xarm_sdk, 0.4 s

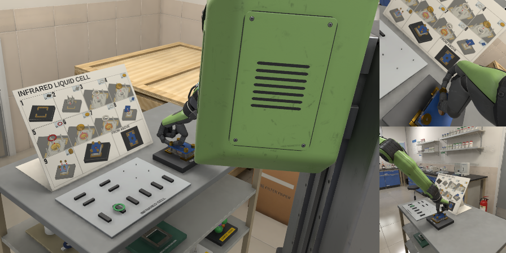R 199 -660 46, -1 1 -100, 92 -39 -1, 3, tips 15 34 107, 20 58 108, 7 45 69, -10 41 62. Base. Camera 135 488 658, 1 -91 -42, -100 -4 7
arm.set_servo_cartesian([198.5, -660.1, 46.0, -179.3, -0.5, 66.9])
arm.set_gripper_position(23)
arm.move_thumb(15.2, 34.2, 106.8)
arm.move_index(20.5, 58.3, 108.5)
arm.move_middle(6.7, 45.1, 69.4)
arm.move_ring(-9.9, 41.1, 61.6)
base.move(0.0, 0.0, 0.0)

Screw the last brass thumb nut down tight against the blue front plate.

arm.set_servo_cartesian([198.5, -660.1, 45.8, -179.2, -0.5, 66.9])
arm.set_gripper_position(46)
arm.move_thumb(18.1, 32.9, 106.8)
arm.move_index(18.1, 61.9, 107.8)
arm.move_middle(6.7, 45.1, 69.5)
arm.move_ring(-9.9, 41.5, 61.3)
